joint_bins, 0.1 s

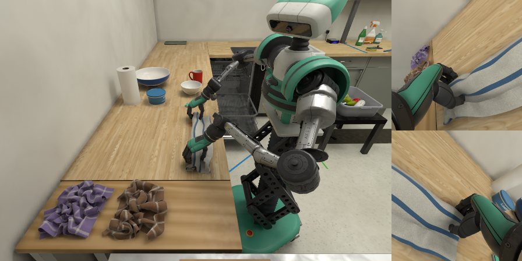R joints 49 63 -73 126 28 -66 68, 422 -176 929, 1 0 -100, 100 6 1, 26, tips 16 23 125, 21 65 126, 4 62 126, -12 65 122, -28 90 109. L joints 39 59 -64 127 22 -73 70, 416 166 929, 2 0 -100, -100 -2 -2, 39, tips 15 -19 124, 21 -74 125, 4 -73 125, -13 -73 121, -28 -70 109. Torso joints 354. Base. Camera 397 856 1557, 2 -82 -57, -100 -2 -1

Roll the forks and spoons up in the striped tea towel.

128 128 128 128 128 128 128 44 127 129 128 128 127 128 128 127 128 128 126 127 128 128 128 128 128 128 128 128 128 128 57 128 128 128 128 129 128 128 129 128 128 129 128 128 129 128 128 128 128 128
